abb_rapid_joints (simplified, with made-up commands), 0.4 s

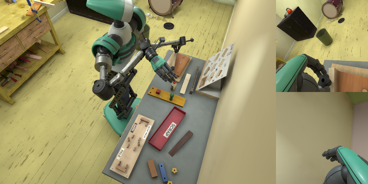R joints 83 66 -56 133 -163 104 -79, 479 -297 610, 81 -14 -57, 32 -71 63, 96, tips 15 -12 123, 21 106 124, 4 106 125, -13 107 122, -28 104 102. L joints 10 8 21 94 -34 -114 95, 332 479 107, 0 0 -100, 64 -77 0, 28, tips 15 -25 125, 24 -68 126, 6 -68 125, -10 -42 56, -22 -41 51. Torso joints 452. Base. Camera 593 -984 1375, -25 54 -81, 91 42 0
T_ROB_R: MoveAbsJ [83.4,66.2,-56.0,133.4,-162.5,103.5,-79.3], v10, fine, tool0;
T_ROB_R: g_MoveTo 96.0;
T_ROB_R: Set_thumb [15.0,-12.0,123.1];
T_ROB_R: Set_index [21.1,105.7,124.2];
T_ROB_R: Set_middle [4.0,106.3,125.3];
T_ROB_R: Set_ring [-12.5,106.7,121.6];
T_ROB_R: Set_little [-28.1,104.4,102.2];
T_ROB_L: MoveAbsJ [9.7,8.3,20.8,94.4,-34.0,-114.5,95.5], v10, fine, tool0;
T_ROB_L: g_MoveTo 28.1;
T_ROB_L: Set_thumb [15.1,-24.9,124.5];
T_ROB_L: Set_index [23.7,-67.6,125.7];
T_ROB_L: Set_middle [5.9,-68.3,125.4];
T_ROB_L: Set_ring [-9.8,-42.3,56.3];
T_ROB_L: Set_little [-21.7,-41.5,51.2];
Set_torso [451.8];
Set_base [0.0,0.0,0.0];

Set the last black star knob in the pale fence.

T_ROB_R: MoveAbsJ [83.5,66.2,-56.1,133.4,-162.6,103.6,-79.3], v10, fine, tool0;
T_ROB_R: Set_thumb [14.9,-12.0,123.1];
T_ROB_R: Set_ring [-12.6,106.7,121.6];
T_ROB_L: MoveAbsJ [9.7,8.3,20.6,93.6,-34.3,-113.8,96.4], v10, fine, tool0;
T_ROB_L: g_MoveTo 13.2;
T_ROB_L: Set_thumb [16.0,-36.5,122.3];
T_ROB_L: Set_index [22.9,-61.7,124.4];
T_ROB_L: Set_middle [5.9,-62.2,123.5];
T_ROB_L: Set_ring [-9.9,-42.9,55.7];
T_ROB_L: Set_little [-21.3,-41.5,51.1];
Set_base [0.0,0.1,0.0];
